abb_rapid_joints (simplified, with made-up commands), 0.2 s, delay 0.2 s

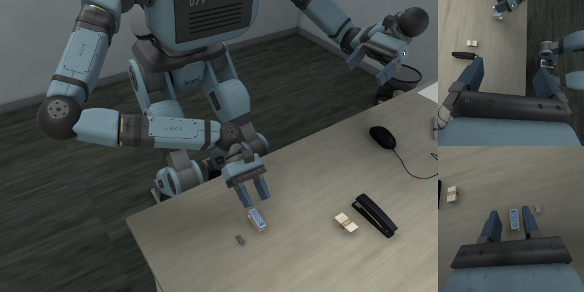R joints 58 41 -87 105 2 -67 -91, 649 -199 82, 85 -4 -53, -6 -100 0, 40. L joints 42 36 -26 105 95 -87 132, 577 199 294, 1 -79 -61, -99 6 -9, 94. Torso joints 266. Camera 1046 -586 751, -61 42 -67, 54 84 3
T_ROB_R: MoveAbsJ [58.1,40.7,-87.1,105.4,2.2,-67.3,-91.2], v10, fine, tool0;
T_ROB_R: g_MoveTo 40.4;
T_ROB_L: MoveAbsJ [41.9,35.9,-25.7,105.2,94.7,-86.8,131.8], v10, fine, tool0;
T_ROB_L: g_MoveTo 94.0;
Set_torso [265.7];

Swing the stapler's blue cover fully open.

T_ROB_R: MoveAbsJ [55.2,37.7,-87.5,97.0,-10.6,-62.4,-85.3], v200, fine, tool0;
T_ROB_R: g_MoveTo 0.4;
